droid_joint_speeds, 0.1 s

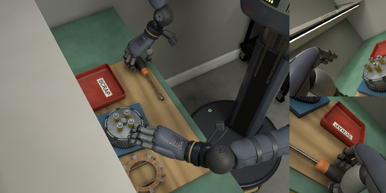R joints 12 82 -74 126 -9 -57 113, 307 -376 32, 0 0 -100, 92 -39 0, 42, tips 15 18 125, 21 75 125, 4 76 125, -12 77 122, -28 79 109. L joints 45 10 -46 63 103 -45 -71, 610 -92 185, 15 -60 -78, -19 76 -62, 96, tips 15 12 123, 21 -106 124, 4 -106 125, -13 -107 122, -28 -104 102. Torso joints 859. Base. Camera 999 203 1117, -44 -36 -82, -63 78 0

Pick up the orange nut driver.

[0.00, -0.01, 0.00, -0.01, 0.00, 0.00, 0.00, 0.60, -0.003, 0.031, 0.006, 0.000, -0.031, 0.000, 0.000, -0.029, 0.000, 0.000, -0.038, 0.000, -0.001, -0.028, 0.000, 0.00, 0.00, 0.00, 0.00, 0.00, 0.00, 0.00, 0.00, 0.000, 0.000, 0.000, 0.000, 0.000, 0.000, 0.000, 0.000, 0.000, 0.000, 0.000, 0.000, 0.000, 0.000, 0.000, 0.000, 0.000, 0.000, 0.00]
